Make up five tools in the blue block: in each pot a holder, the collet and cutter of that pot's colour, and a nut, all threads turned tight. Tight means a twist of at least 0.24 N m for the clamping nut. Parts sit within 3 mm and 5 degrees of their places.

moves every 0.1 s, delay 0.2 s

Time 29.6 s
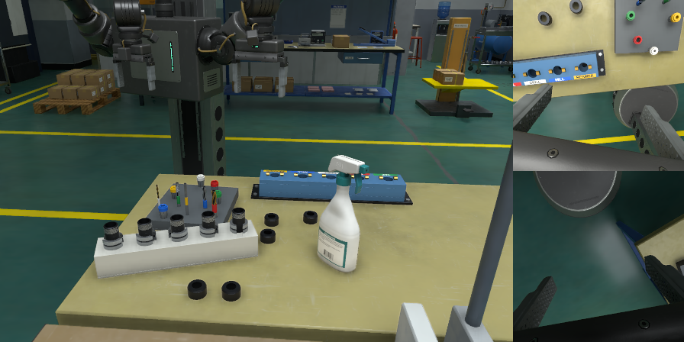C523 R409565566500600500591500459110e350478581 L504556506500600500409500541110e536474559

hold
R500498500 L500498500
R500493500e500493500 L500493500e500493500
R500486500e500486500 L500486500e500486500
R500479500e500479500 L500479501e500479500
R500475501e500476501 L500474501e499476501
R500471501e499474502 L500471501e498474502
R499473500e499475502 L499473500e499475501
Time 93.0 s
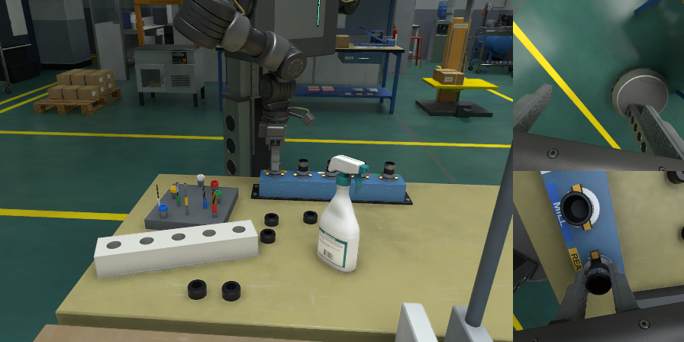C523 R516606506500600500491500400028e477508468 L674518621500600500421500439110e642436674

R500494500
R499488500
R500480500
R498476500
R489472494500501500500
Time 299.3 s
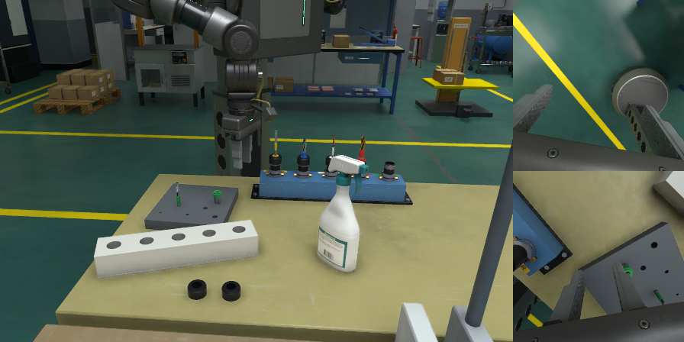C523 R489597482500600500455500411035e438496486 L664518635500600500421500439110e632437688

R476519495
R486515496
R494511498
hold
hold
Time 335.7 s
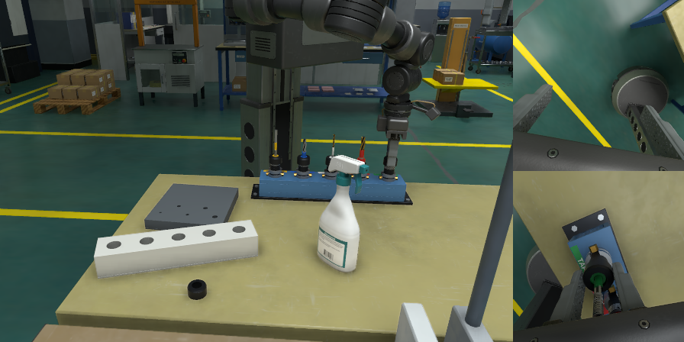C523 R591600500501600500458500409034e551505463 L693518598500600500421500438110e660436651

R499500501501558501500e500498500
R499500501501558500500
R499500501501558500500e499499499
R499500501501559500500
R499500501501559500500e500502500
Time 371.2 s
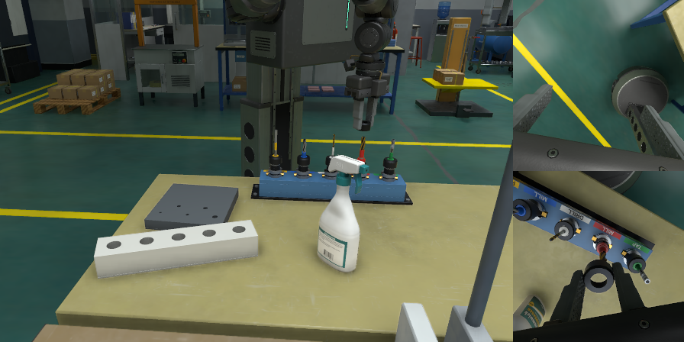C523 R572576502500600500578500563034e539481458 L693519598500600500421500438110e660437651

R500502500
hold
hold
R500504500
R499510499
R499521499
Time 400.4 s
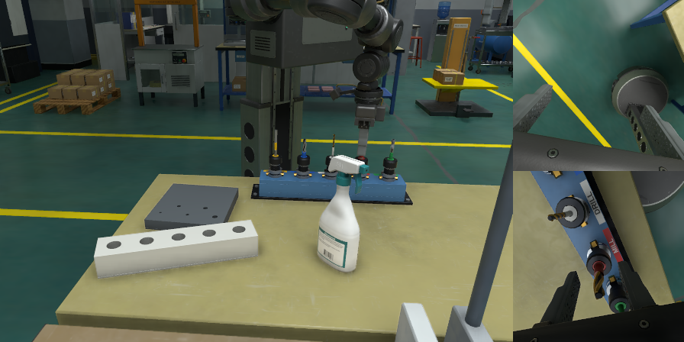C523 R572588502500600500528500596048e541491457 L693519598500600500421500438110e660437651

R491461487500497500500e476467494
R484465479e465471490
R479468473500497500500e458472490
R478473472e458469494
R481477474500497501500e462471497
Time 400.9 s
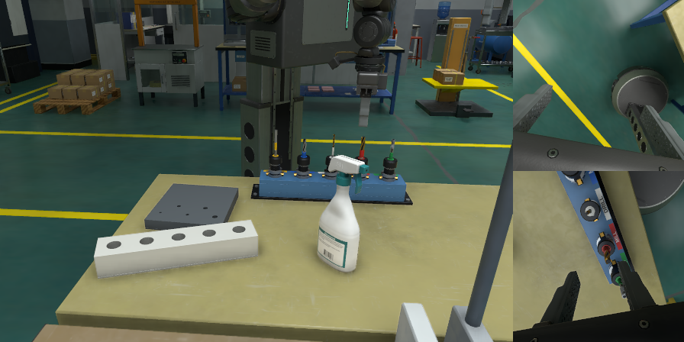C523 R568569496501600500525500597048e527475454 L693519598500600500421500438110e660436651

R485482479500497501500e469480498
R488486484e474488497
R492491489500499500500
R495494492500499500500
hold
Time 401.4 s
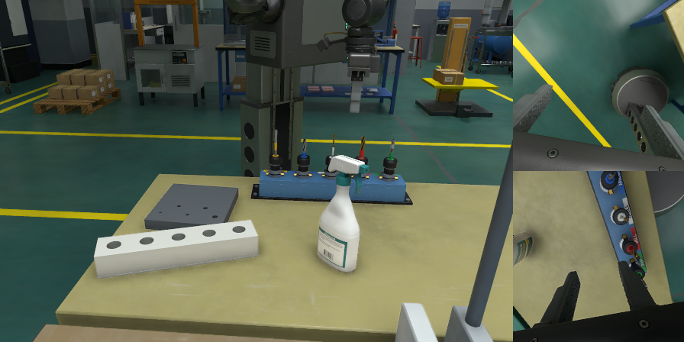C523 R559559485500600500520500598048e512465453 L693518598500600500421500438110e660436651

R499499499
hold
hold
hold
hold
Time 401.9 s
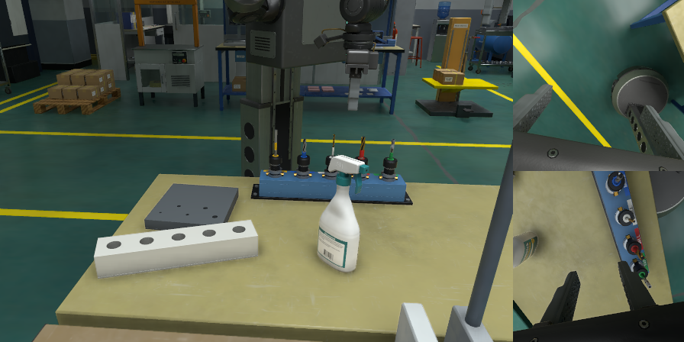C523 R558558484500600500519500598048e511465453 L693518598500600500421500438110e660436651

hold
hold
hold
hold
hold
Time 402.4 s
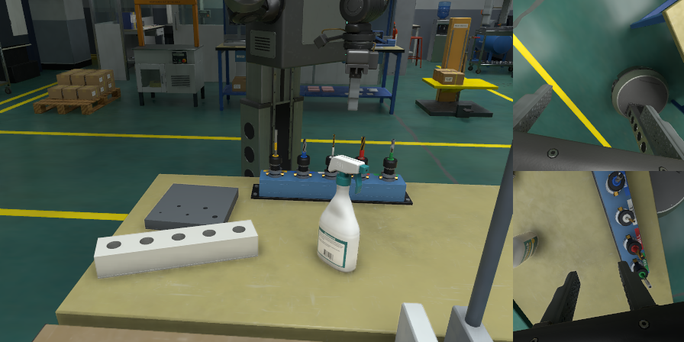C523 R558558484500600500519500598048e511465453 L693518598500600500421500438110e660436651

hold
hold
hold
hold
hold
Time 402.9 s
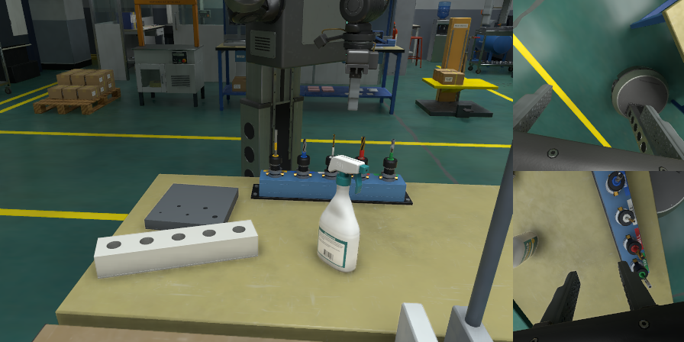C523 R558558484500600500519500598048e511465453 L693518598500600500421500438110e660436651

done
